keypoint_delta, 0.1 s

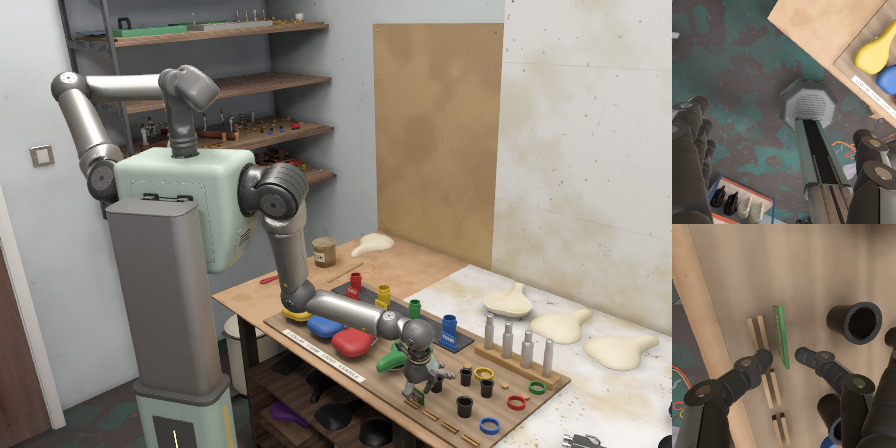R 180 1006 1290, 7 96 27, 80 -22 55, 20, tips 0 -20 145, 23 101 131, 0 18 147, -23 99 132. L -517 522 1824, 0 100 0, 96 0 -29, 126, tips 0 76 145, 23 -74 147, 0 -74 147, -23 -74 147. Base. Camera 1059, -2 36 93, 100 5 0

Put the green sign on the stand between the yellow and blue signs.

R500500500504499502497501497t500501500i500503497m500498500r500504496 L500500500 B500500500
